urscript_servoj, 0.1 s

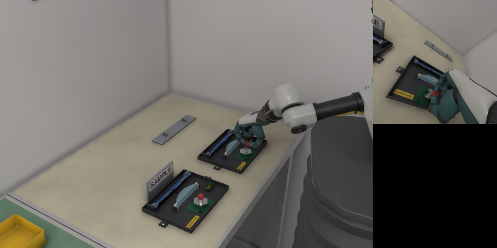R joints -34 40 113 -1 -49 60, 298 -421 835, 3 -1 -100, 88 -47 3, 3, tips 18 34 106, 19 58 108, 6 45 63, -10 42 56, -22 42 51. Torso joints 433. Base. Camera 217 608 1477, 23 -85 -48, -97 -25 -1
servoj([-0.5998, 0.6951, 1.9800, -0.0212, -0.8613, 1.0512])
rq_move(248)
set_thumb([0.018, 0.034, 0.106])
set_index([0.019, 0.058, 0.108])
set_middle([0.006, 0.045, 0.063])
set_ring([-0.010, 0.042, 0.056])
set_little([-0.022, 0.042, 0.051])
set_torso([0.433])
set_base([0.000, 0.000, 0.0000])

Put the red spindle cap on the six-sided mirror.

servoj([-0.5908, 0.6878, 1.9782, -0.0187, -0.8665, 1.0402])
rq_move(255)
set_thumb([0.018, 0.038, 0.104])
set_index([0.019, 0.054, 0.106])
set_ring([-0.011, 0.042, 0.057])
set_little([-0.021, 0.041, 0.052])
set_base([0.000, 0.000, 0.0003])
